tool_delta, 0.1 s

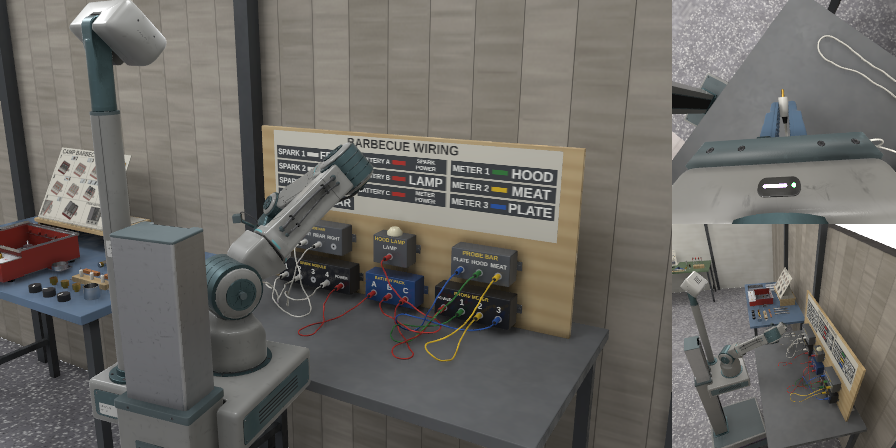R -272 638 1765, -50 86 -6, -14 -1 99, 12. Camera 773, 0 27 96, 100 2 0

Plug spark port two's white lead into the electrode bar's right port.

R485508478483499530488
